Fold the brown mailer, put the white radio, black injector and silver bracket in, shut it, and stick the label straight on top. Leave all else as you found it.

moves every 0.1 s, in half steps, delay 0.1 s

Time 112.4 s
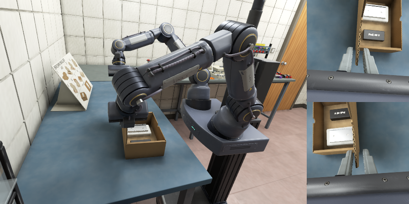C525 R467583449517582445403504477020e519511524 L485583374490582557597496522020e556505373

hold
R503498501500500500480 L503498501500500500480
hold
hold
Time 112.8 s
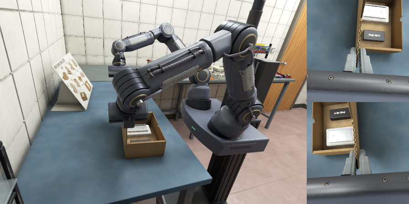C525 R467583449517582445403504477003e519511524 L485583374490582557597496522003e556505373

R501498502
hold
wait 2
R508498503501518502500 L508500503500482500500
R514498502501538502500 L514498507498462501500
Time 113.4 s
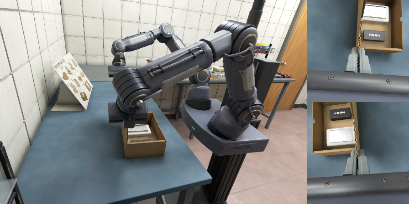C525 R467583449514582444402504481002e521510524 L485583374487582556596496527002e558504373

R521496503501552502500 L520498510497446499500
R522498500503562501500 L521498512497438499500
R523498498503566501500 L520500515497434499500e564456532
R524498495504566500500 L519500517497434499500
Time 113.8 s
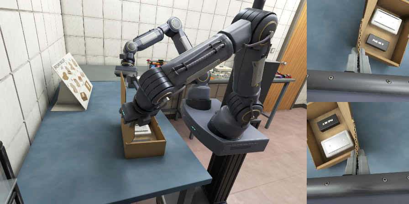C525 R471583449489582444403503524002e533499525 L489582376465582545576497565002e571494378

R523498491504566500500 L516500519496434497500
R522498490504564500500 L514500520497436499500
R519500489504562500500 L510500522497438499500
R516500488504556498500 L508500521499442498500
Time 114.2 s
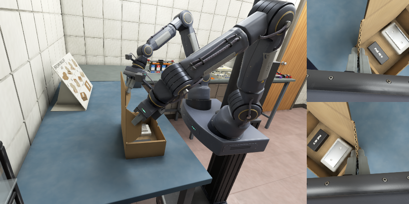C525 R475583448467583455422502562002e543492519 L491582380450583525542498591002e581489382

R513500485504554498500 L505502520498446496500
R513500485504554498500 L503502521498446496500
R512502483504556498500 L504502522499444498500
R509502482504556498500e556502385 L501504521499444498500
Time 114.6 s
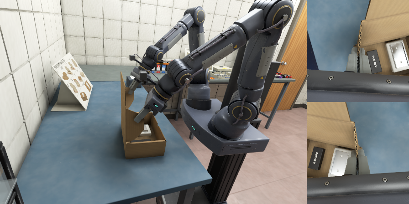C525 R478582444450583476458501591002e557486496 L492582384445584499496499600002e585485397

R508500480504556498500e554512386 L500504522498444496500
R505500482504552498500e542518402 L496504520496448497500
R505500487502538499500e524518433 L496504515499462498500
R504500494502520499500 L500504509499480498500
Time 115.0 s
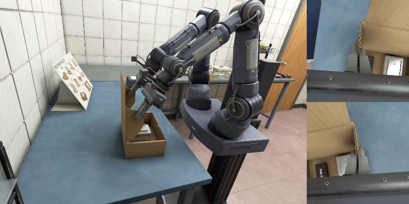C525 R479582441445584497493499600002e567489476 L492582388450584478461500592002e581487423

R501500502500496500500 L502504499499506498500
R499502512499464498500 L505504491502536499500
R498502519499448498500 L506504484504552498500
R497502517499452498500 L505504487504550498500
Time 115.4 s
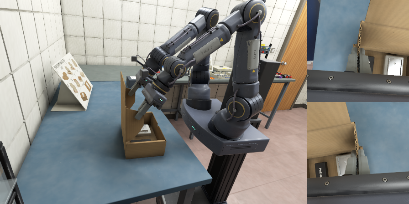C525 R479582442446583488479500598002e565488480 L492582387447583486474500597002e582486417

R497502512499460498500 L503504488501540497500
R497502512501464497500 L502504490501536497500
R496502511501466497500 L502504490501536497500
R496502511501466497500 L501504488501538497500
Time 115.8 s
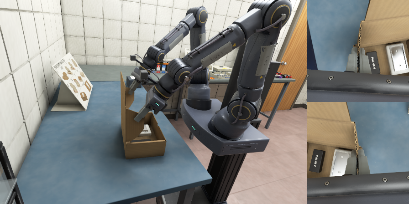C525 R477582445453583471448501586002e554487502 L492582383445583505507499600002e586486391

R496502511501466497500 L499504489501536497500
R494502512499464498500 L499504489502536499500
R495502509500470500500 L500504491502534499500
R498502505502484499500 L499504494500526500500
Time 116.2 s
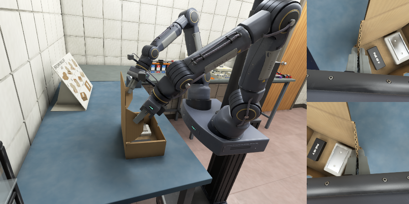C525 R476582447462583459429502570002e547490513 L492582381448583519532498595002e585488383

R501502502502496499518 L501502497500516500500
L500502500
hold
hold
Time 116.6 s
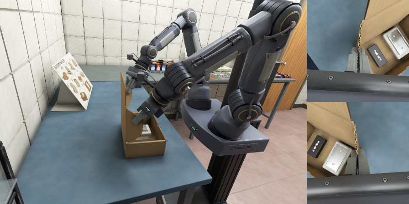C525 R476582447463583459427502569002e547490514 L492582380449583522538498593002e584489382

hold
hold
R507486505
R518458520
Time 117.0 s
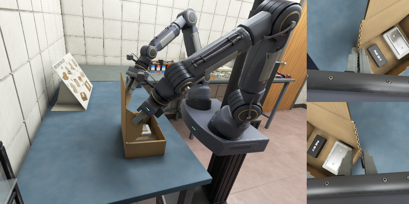C525 R476582447463584459428502569020e547490514 L492582380449583523538498593002e585489382

R525436528504496503497
R515432522512486507500
R495442507523474511493
R476450492532464516500
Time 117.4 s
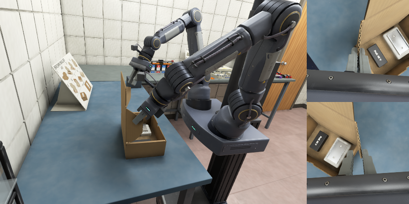C525 R478569451463585463421492561013e555488519 L492582380449583522538498593002e584489382

R464454486538458519496
R463454482539456521500
R462454481539456521500
R460454477539456521500
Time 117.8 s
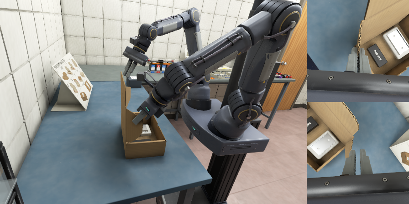C525 R470559448460588476410467528008e550488513 L492582380449583523538498593002e584489382

R461454470540454523492
R468458462539454521500
R481466451535460519500
R493478439524476513500
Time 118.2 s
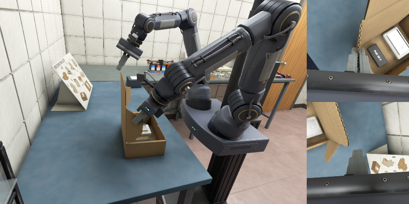C525 R464551441454588486412453491000e546490507 L492582380449583522538498593002e584489382

R506490424511488508500
R518498403
R527508390
R531524383500500500500
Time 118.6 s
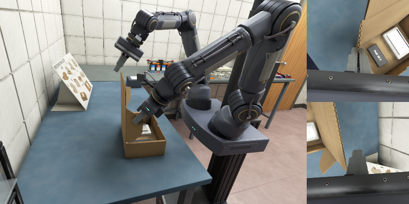C525 R466550419451587488416450480000e541494489 L492582380449583522538498593002e585488382

R526528406
R514516451 L501502502
hold
hold
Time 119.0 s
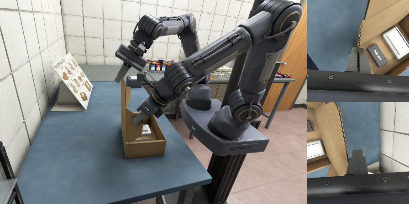C525 R469554406451587489416450479000e540498479 L492582380449583523538498592002e585488382

R502498504
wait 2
R502498504
R503498505
hold
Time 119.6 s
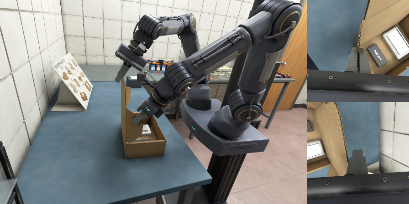C525 R469554406451587488416450480000e540497479 L492582380449583523538498593002e585488382

hold
hold
R514498507
R528498509
R538500511
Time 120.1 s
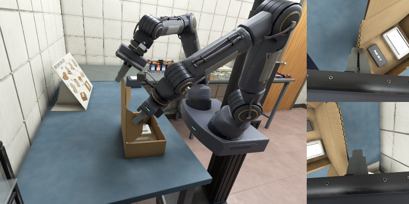C525 R471554407451587488416450480000e542496481 L492582380449583523538498593002e585488382

R543506511
R545512512
R545520512
R543528511
